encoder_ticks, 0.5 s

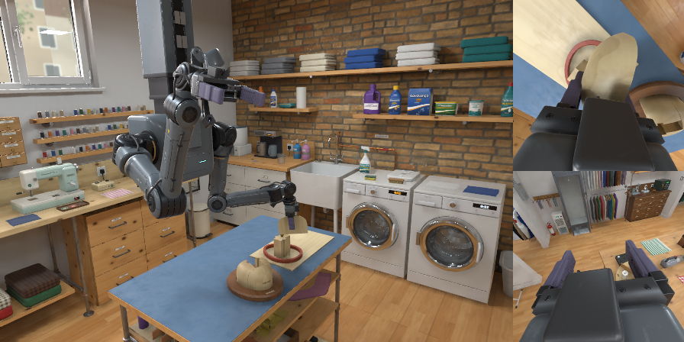R joints 66 15 2 97 -12 -86 9, 684 -376 886, 95 -24 -21, -22 -97 10, 94. L joints -14 -4 41 115 19 -95 -30, 242 523 202, 3 14 -99, 49 -87 -11, 52. Torso joints 656. Base. Camera 1154 -928 903, -60 76 -23, 79 61 -3
2801,2213,2072,3153,1915,1069,2155,94,1887,2006,2520,3354,2259,963,1705,52,656,0,0,2048

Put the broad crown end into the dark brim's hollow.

2800,2214,2071,3154,1916,1069,2156,94,1691,1966,2301,3508,2370,973,1993,43,656,0,0,2048
